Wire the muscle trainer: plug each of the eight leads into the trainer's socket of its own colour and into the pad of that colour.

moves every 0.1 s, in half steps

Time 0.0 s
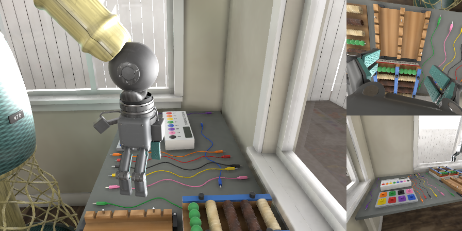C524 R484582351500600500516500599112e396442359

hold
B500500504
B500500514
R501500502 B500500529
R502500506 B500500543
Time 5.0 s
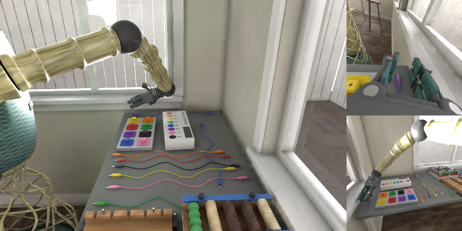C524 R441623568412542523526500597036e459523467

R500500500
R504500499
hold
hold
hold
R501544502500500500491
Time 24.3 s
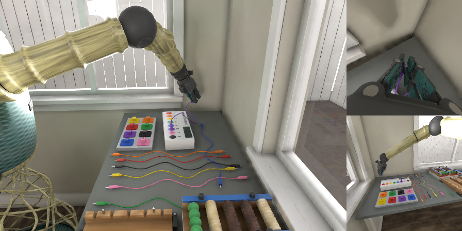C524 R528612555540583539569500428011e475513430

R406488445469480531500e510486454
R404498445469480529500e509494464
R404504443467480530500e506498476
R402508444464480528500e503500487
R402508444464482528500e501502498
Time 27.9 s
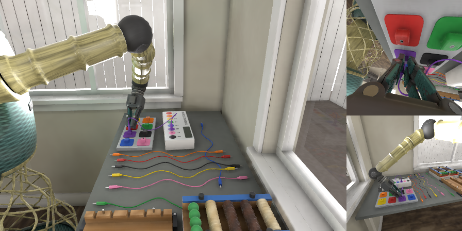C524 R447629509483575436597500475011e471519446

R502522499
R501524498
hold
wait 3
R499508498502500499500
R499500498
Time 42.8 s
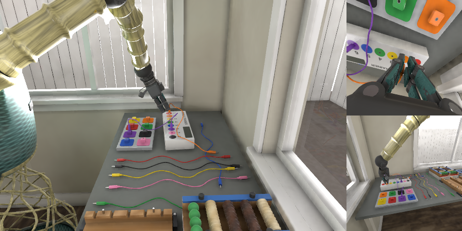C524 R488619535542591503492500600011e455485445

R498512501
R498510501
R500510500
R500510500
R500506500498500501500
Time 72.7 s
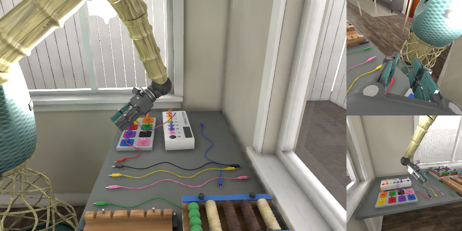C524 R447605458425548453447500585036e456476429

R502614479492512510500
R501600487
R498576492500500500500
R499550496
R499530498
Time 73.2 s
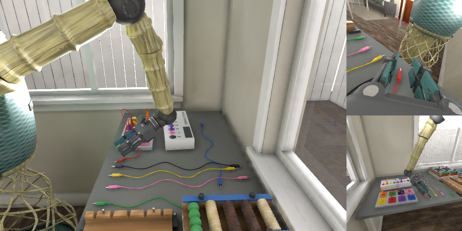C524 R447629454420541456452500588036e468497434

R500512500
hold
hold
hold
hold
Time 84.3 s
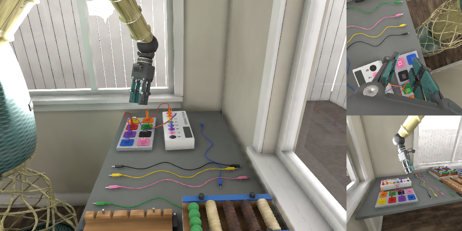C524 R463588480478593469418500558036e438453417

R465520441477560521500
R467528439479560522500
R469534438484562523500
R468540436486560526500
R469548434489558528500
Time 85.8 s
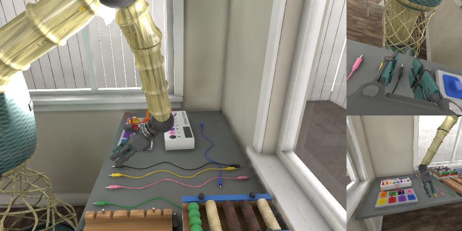C524 R446631443423564500500500600036e470486394

hold
hold
R500500500
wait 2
R500514500500500500489
R502528499500502500485
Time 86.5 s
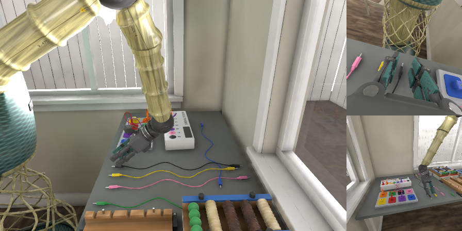C524 R446633443423564500500500600026e470486395

R502530499
R500522500500500500500
R498514501
R500508500
hold
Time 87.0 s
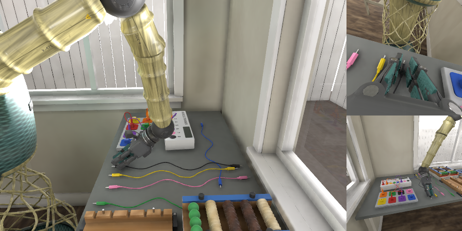C524 R446637443423564500500500600021e473491396

R502504499499500498479
hold
hold
hold
hold
hold
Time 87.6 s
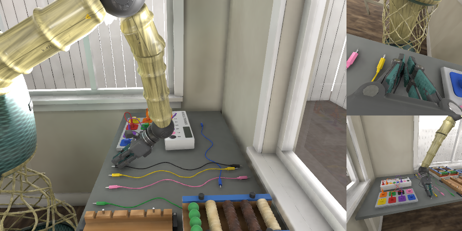C524 R446637443423564500500500600011e472490396

R500486500
R500462500e486472485
R501424504
R501396510499496498500
R502384524500490492500
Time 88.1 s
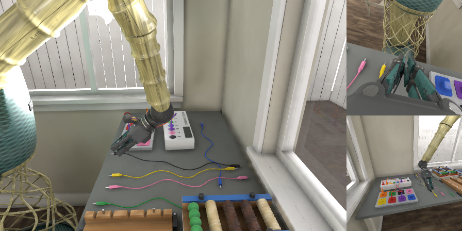C524 R447619444425566499498500600011e466479392

R505384540502482483500
R508398552503472472500
R508418560504466462500e408410550
R510446566509460456500e411424553
R512468565515456455500e416436556
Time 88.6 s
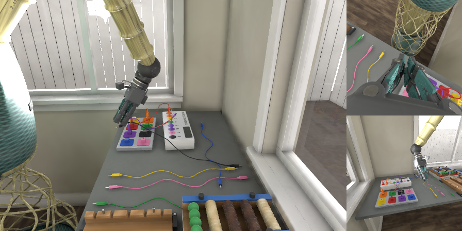C524 R449598459453587484468500595011e442454403

R513488563520456453500e425448552
R515500562525456454500e433458543
R516508558527456455500e441468535
R519510555530458459500e447472527
R521510554535458461500e458478520
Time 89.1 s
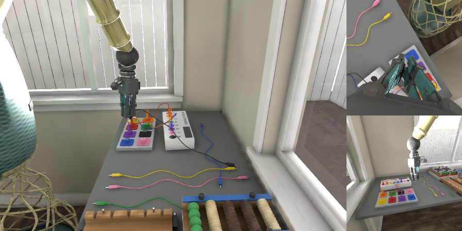C524 R454599476497600497433500574011e425443415

R521510554539456462500e467484515
R523512554542456466500
R525514553544458469500
R526514551545460475500
R526522549546460477500
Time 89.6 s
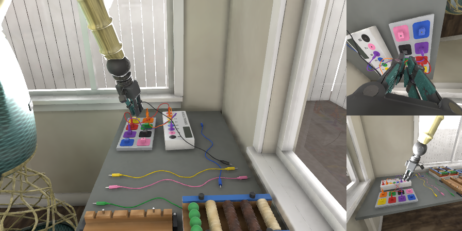C524 R460602490517590539409500541011e422442419

R524548541545466482500
R519574532540472487500
R513588517527484493500
R507584504514496496500
R501562498
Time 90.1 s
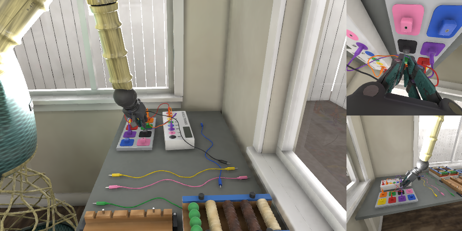C524 R463621496516576563403500525011e439459432

R499538498
R499518498
hold
hold
hold
hold
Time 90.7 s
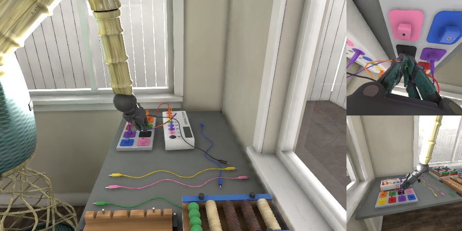C524 R463625496516576563403500525011e441463437

R498504501
R499508502501498502500
R499510502
R500510500
R500510500
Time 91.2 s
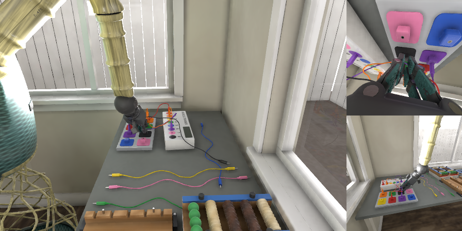C524 R463627496515576563403499524011e443465437

R501510502
hold
hold
hold
R500508500498500501500
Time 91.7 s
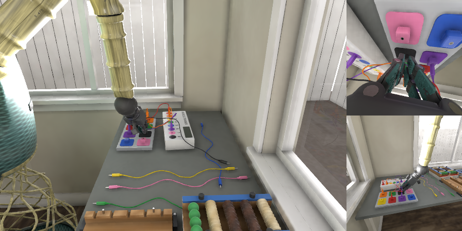C524 R463628496515576563403499525011e443466438

R500514500496500501500
R500518500
R498518501496500501500
R498522501
R500524500495500504500
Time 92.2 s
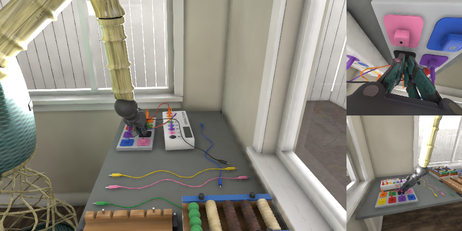C524 R463630496516576563403499525011e444468440

R500518500495500504500
hold
R498516501
R498514501
R498506501496500501500
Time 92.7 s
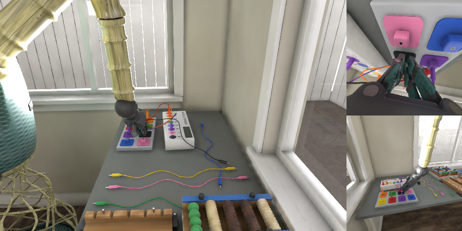C524 R463630496515576563403499525011e445468440

R498498501500500500500
hold
hold
R498496501500500500510
hold
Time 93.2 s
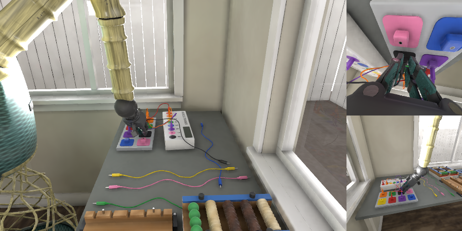C524 R463630496516576563403499525021e444468440

R500498500
hold
R502498499
R500482500499500498500
R498458501
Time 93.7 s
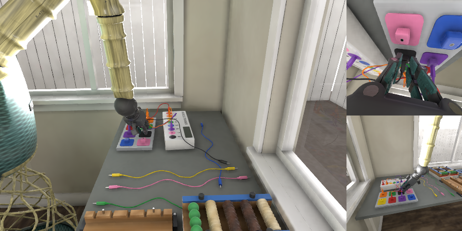C524 R463627496516576563403500525021e443466439

R498422501
R502396499498498501515e455422417
R507404494496494501500e465434408
R512428492492492502500
R519442493490490503500
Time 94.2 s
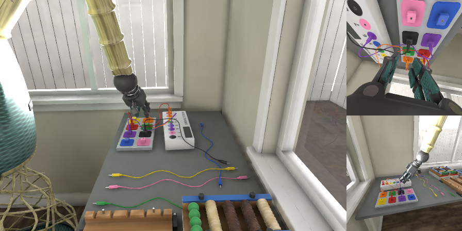C524 R465605495513579560402500521036e435451418

R520450490490490503500
R519462486488490503500
R520472488488490501500
R522476490488488501500e567568372
R528478488484486502500e564578385
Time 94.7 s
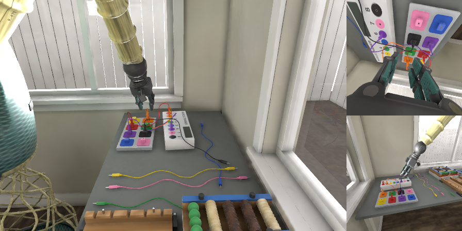C524 R471595492506585552401501511036e450460381

R541478476476478502500e561586403
R556478468467468501500
R567482465458462499500
R575486465451458497500
R577488464450454491500
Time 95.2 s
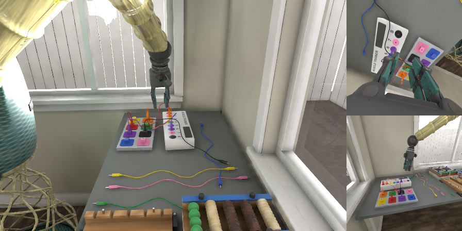C524 R488590483496598518403500478036e462476369

R579490464451454486500
R579490464451454480500e498482583
R580490466449454474500e490476586
R577494464452454469500
R575498465456454466500
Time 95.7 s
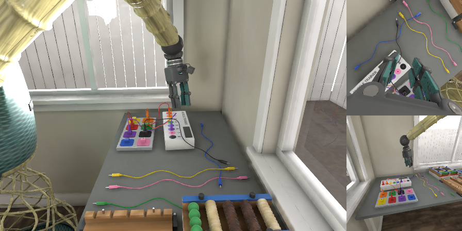C524 R510588472518596477421500439036e461472387

R573506464459454464500
R571514464462456461500e478478564
R569522465468456457500
R567530463471456456500
R564540460474458457500e492500556
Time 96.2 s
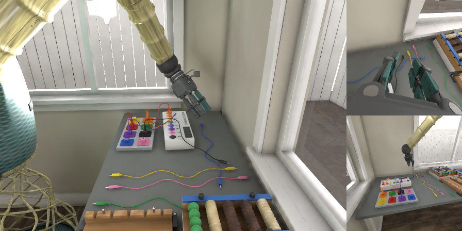C524 R529593462561572467452500412036e456467403

R562550460478462458500e507518550
R559564459483464459500e522538544
R555576460487468460500e539560535
R550592464491474465500e553582529
R545602467493480473500e559596525
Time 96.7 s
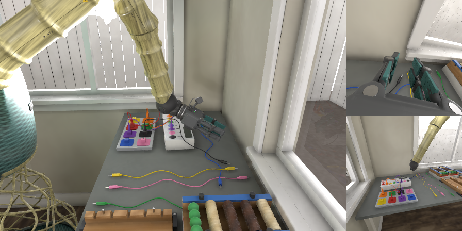C524 R545613451588542480478500403036e464481413

R533600476496488485500e551592521
R519586486498494492500e538578519
R506560492
R499538498
hold
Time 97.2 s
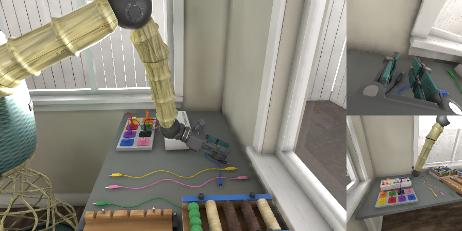C524 R549631448591537482481500402036e473499417

R498506501
hold
hold
hold
R500512500502500499493
R498526501502500499489
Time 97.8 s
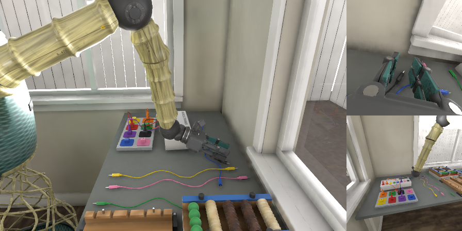C524 R549632448591537483481500402036e474500417

R500530500
R500524500
R498514501
R498508501
hold
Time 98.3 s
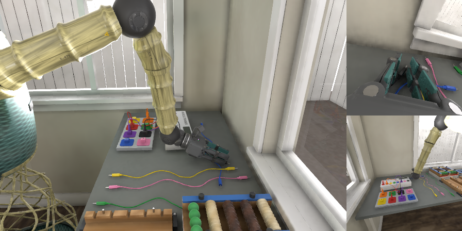C524 R549638448591537483481501402025e475504419

hold
R499502498500498500475
hold
hold
hold
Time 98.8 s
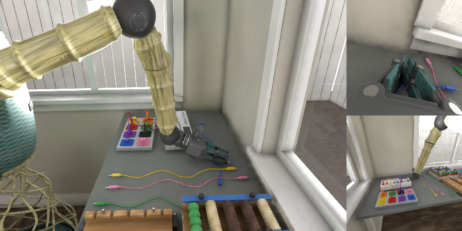C524 R549638448592536484482500402011e476504419

R500502500501500502505
Re502502493
hold
R500502500
R494502502
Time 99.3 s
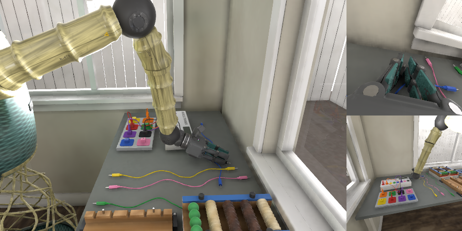C524 R549638448592537484482500402016e476504418

R486502502
R482502503
hold
R496502501500502500500
R498502501500502500484
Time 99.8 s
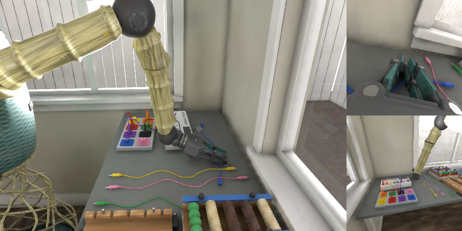C524 R547638449592536483482500402016e475504419

hold
hold
hold
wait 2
R500482500
R499458502500500500500e488464487
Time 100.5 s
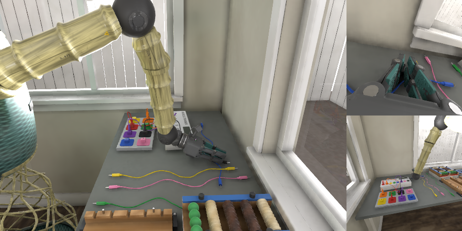C524 R546637449592537483482500402011e475503419

R491420506e474434482
R478392512501500502500e459408480
R461386525502502514500e445390474
R448400537506506529500e437390467
R446432539509510547500e443408459
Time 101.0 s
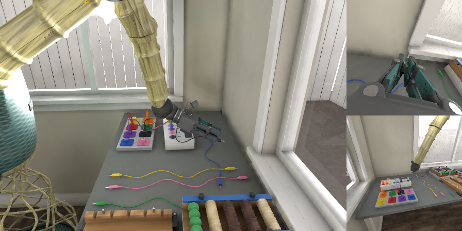C524 R539611454587546482480500402011e463479412

R448462537512512559500e458432451
R452486536517512562500e480462443
R454500535519510563500e504492431
R454508535519510563500e526524414
R454510535522510565500e542552404
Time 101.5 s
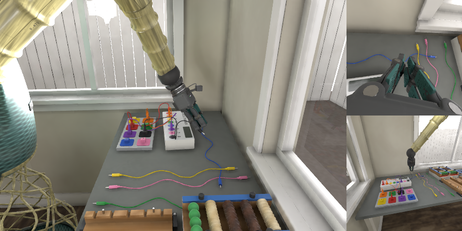C524 R525607463547587485470500405011e460471396

R453514532524512566500e554574400
R451514532527512567500e557590406
R445516534527512569500e556604416
R443518534528512565500
R445526534525510553500
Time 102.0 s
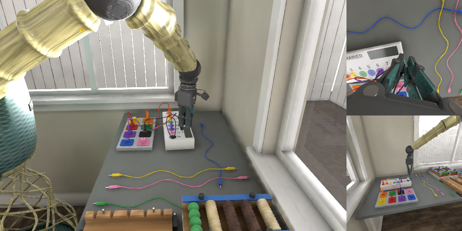C524 R511610472489599505460500408011e473494374

R450532530519506540500
R468534519511504524500
R488530508
R496518501
hold
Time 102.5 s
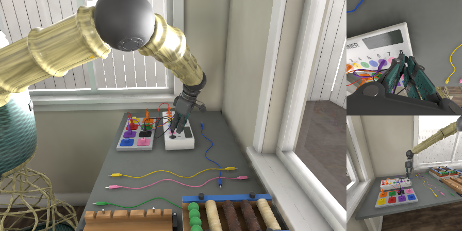C524 R504617476470594514457500410011e478506371

hold
hold
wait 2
R500502500508500498500
R500504500514500496500
R499504498515500496500
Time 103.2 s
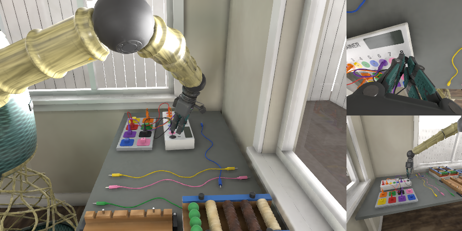C524 R504618476471594519457505410011e478507368

R500504500514500496500
R500506500510500497500
R500510500
R500510500
R500510500
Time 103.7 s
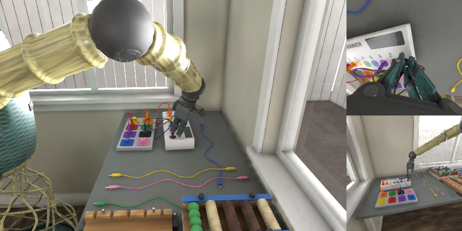C524 R504620476473593525457512410011e478509364

hold
hold
R500510500498500499500
R500516500
R498520501
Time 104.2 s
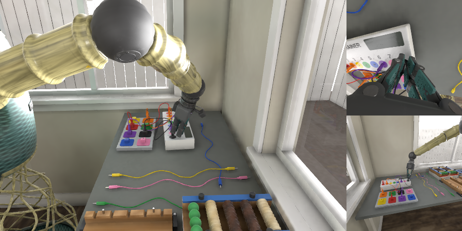C524 R504622476473593525457512410011e478510365

R500522500
R498526501
R498530501497500497500
hold
hold
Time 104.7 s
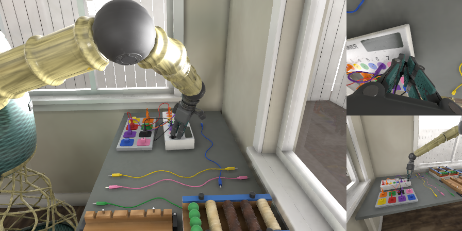C524 R504623476473593525457512410011e479511365

R500520500
R500518500
R500510500499500498500e502506499
R499500502
R499498502
hold
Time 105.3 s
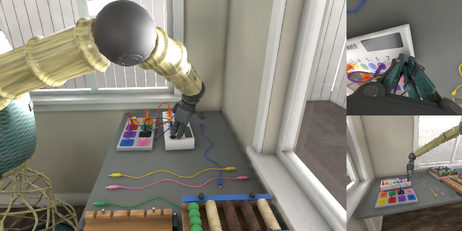C524 R504623476473593525458511410011e479511365

hold
hold
R500498500502502501510
hold
hold
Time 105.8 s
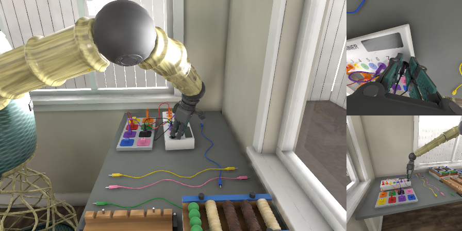C524 R504623476473593525457512411021e479511364

hold
R499498502
R498482501499498498500
R500460500498498499500
R502426499496498499500
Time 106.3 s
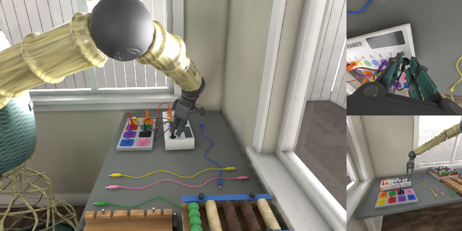C524 R504617476473593524458511410021e478509364

R507398496491498496515
R523392485481496484500e468422511
R540404472473492470500
R556436462470490458500
R565466455471488448500
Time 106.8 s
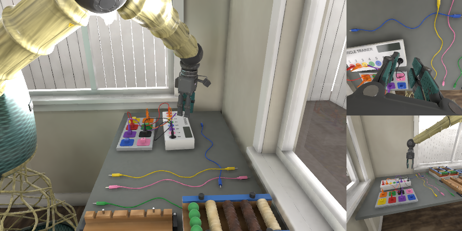C524 R514594469497600504465503406036e469488368

R566484453472488443500
R565488451475488440500e458426543
R564492452477488440500e460434542
R561498450482486441500e462442550
R558508453485486444500e469456552
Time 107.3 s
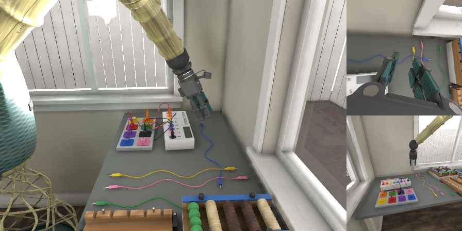C524 R532592456549586489477500403036e458469379

R554518454487488445500e485478550
R550532455488488449500e507504540
R548542456491488451500e528532526
R548560456491490453500e549562514
R549576458494490454500e562586508
